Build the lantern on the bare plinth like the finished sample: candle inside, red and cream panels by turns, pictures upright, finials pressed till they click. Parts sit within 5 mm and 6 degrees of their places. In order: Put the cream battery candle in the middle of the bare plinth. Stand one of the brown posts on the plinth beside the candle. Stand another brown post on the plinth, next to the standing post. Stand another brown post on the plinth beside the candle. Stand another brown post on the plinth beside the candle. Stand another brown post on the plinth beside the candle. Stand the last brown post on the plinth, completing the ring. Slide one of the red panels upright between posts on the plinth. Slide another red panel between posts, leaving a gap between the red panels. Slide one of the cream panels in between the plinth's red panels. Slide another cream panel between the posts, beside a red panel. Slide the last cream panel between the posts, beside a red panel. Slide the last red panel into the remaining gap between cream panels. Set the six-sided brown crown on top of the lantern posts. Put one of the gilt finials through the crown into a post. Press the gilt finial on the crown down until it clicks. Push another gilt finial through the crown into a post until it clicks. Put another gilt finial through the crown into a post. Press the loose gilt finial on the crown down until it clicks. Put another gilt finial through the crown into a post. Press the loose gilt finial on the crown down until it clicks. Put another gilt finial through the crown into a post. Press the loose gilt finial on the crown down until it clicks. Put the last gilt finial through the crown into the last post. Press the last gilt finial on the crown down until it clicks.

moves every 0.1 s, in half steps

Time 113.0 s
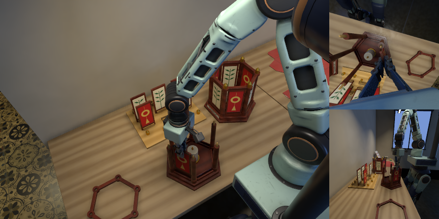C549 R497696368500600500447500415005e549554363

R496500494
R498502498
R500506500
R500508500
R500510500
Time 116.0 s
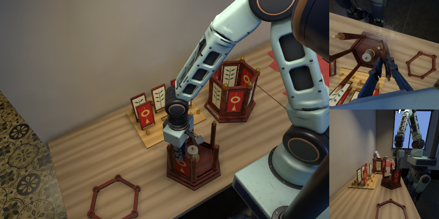C549 R497699367500600500447500415016e546556364

R500464500
R500450502
R496442508500496500500
R484450528500486500500
R470462552500478498500
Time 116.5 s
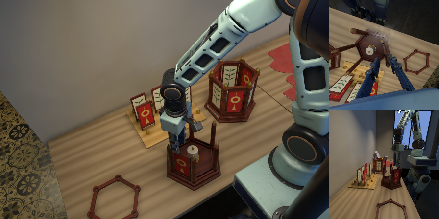C549 R494685372500600500453500412032e555552359

R460476570498472498500
R456482578500466500500
R454488578500464500500
R454494578502464500500
R454502580502466500500
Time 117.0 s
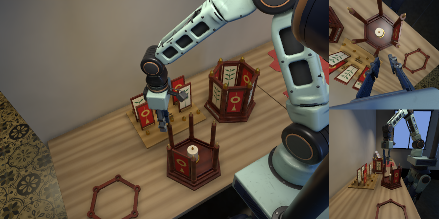C549 R482681393501600499484499401032e550557372

R454506580502466502500
R454510582502464502500
R454514582502464502500
R454518580500466500500
R454522580500466500500
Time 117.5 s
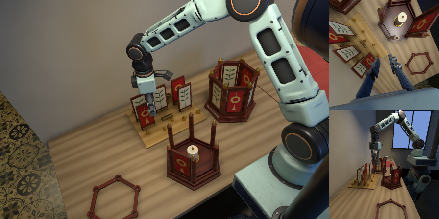C549 R470685415501600499517498401032e543570388

R454524582502464502500e474564554
R454524580502466502500e474566548
R458522574502468502500e472566540
R464522562502472502500
R476522540502482502500
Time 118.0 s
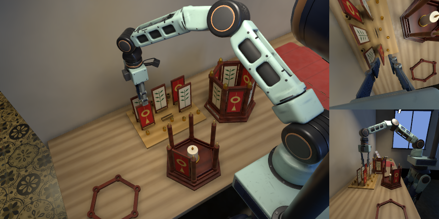C549 R459692434501600499545498411032e534589400

R486522518502492502500
R494512506
hold
R500500500
hold
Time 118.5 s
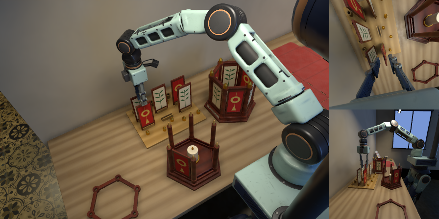C549 R458694436500600500546499411032e533592402

hold
hold
R500512500
R500528500
R500542498
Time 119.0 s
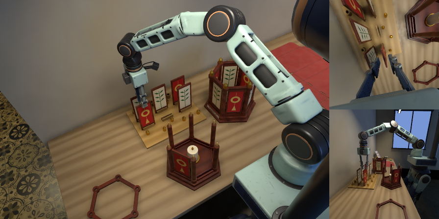C549 R458698436500600499546499411032e532594402

R500544500
R500540500
R500528500
R500514500
hold
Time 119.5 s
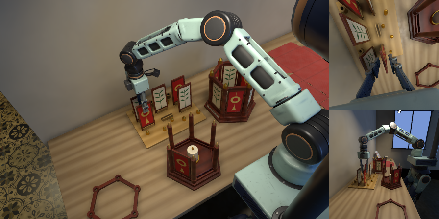C549 R458706436500600500546499411032e531598403

hold
R500500500500498500468
hold
hold
hold
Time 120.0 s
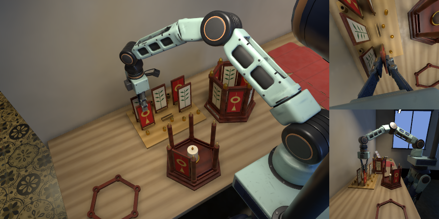C549 R458706436500600500547500412007e531598403

hold
hold
hold
hold
R500482500
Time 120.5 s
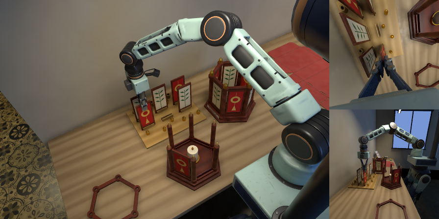C549 R458706436500600500547499412005e531598403

R502466498
R512458492
R524460482
R546466466
R568474450
